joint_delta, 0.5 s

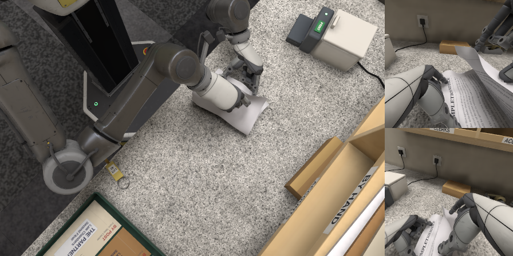R joints 43 29 -72 124 11 -83 103, 511 58 132, 0 40 -92, 100 -2 -1, 53, tips 11 4 134, 16 98 136, 7 47 80, -11 43 71. L joints 20 52 -71 117 -14 -46 125, 498 120 15, 13 -60 -79, -97 -25 4, 69, tips 9 8 133, 17 -108 136, 7 -47 78, -11 -43 70. Torso joints 850. Camera 623 -233 953, -15 17 -97, 75 66 -1

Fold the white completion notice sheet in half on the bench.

R488468470446467513500501t500501500i500500500m499500500r500500500 L499500500497500501500497t500498501i500501500m500500500r500500500
